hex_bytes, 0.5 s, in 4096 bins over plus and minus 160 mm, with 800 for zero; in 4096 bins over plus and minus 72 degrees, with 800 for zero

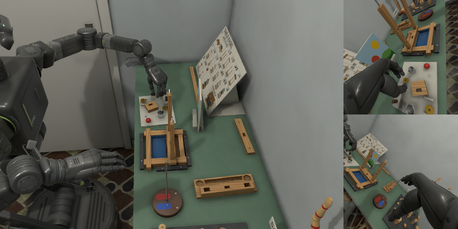R -201 708 479, 37 91 21, 79 -42 44, 96, tips 15 -12 123, 21 106 124, 4 106 125, -13 107 122, -28 104 102. L -80 908 1062, -3 100 -1, -72 -2 70, 24, tips 15 -27 124, 24 -66 125, 6 -67 126, -10 -40 66, -22 -39 60. Base. Camera 1021, 0 71 71, 100 0 0

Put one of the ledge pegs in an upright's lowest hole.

7F88088098008008000008008008008008008008008008008008008008008008005847B09788117D88ACBF5800800800800800800800800800800800800800800800800800800
